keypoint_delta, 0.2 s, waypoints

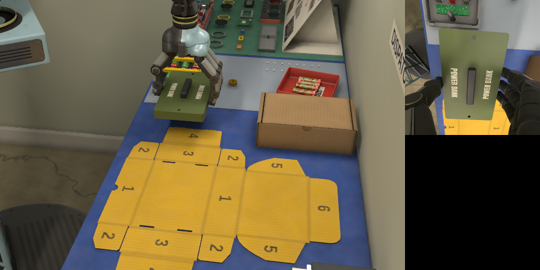R -40 694 1215, 1 100 -1, 99 -1 -15, 117, tips 0 -74 176, 30 66 178, 0 66 178, -30 66 178. Base. Camera 1610, 0 57 82, 100 0 0

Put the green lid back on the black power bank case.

R495500570514499499485500504t500514502i500491501m500491500r500494500 B500500500
